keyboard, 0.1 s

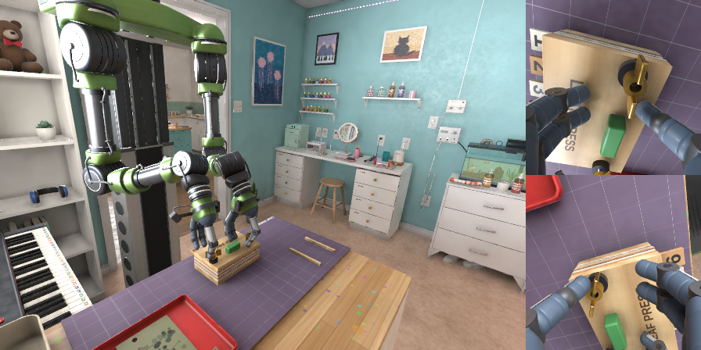R -145 408 607, 1 100 0, -60 0 80, 42, tips 0 -30 145, 12 29 147, -12 29 147. L -53 428 692, -9 99 -11, 84 2 -54, 42, tips 0 30 145, 12 -29 146, -12 -29 147. Base. Camera 1370, 1 30 96, 100 -4 0

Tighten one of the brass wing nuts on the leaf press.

R> a2 r1 w2 x1
